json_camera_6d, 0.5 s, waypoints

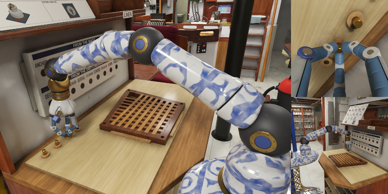R -301 132 776, -5 89 46, -92 -21 32, 7, tips 0 -12 146, 10 6 146, -10 6 146. Base. Camera 487, -2 -90 -43
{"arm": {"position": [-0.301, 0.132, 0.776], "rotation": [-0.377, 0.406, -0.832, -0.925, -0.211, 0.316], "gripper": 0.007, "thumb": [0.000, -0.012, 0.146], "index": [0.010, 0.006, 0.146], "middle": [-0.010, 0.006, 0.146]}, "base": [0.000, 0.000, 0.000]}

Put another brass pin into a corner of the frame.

{"arm": {"position": [-0.285, 0.104, 0.770], "rotation": [-0.377, 0.406, -0.832, -0.925, -0.211, 0.316], "gripper": 0.000, "thumb": [0.000, -0.004, 0.142], "index": [0.000, 0.000, 0.141], "middle": [0.001, -0.001, 0.140]}, "base": [0.000, 0.000, 0.000]}
